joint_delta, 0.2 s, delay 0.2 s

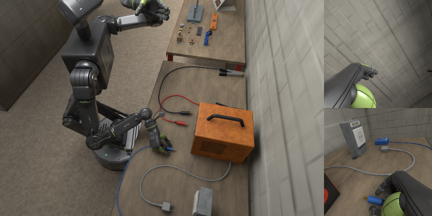R joints 0 33 -11 119 -22 -96 130, 442 -409 863, 69 -15 -71, -21 -98 1, 14, tips 15 26 123, 16 67 125, 7 43 69, -10 40 61, -21 40 55. L joints 91 12 -39 123 39 -75 141, 364 -99 1440, 8 -99 8, -99 -9 -6, 96, tips 15 12 123, 21 -106 124, 4 -106 125, -13 -107 122, -28 -104 102. Torso joints 426. Camera 420 -877 1848, -2 60 -80, 100 2 -1

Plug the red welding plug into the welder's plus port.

R513496498515499478485505t500497501i499503501m500500505r500500504l500500503
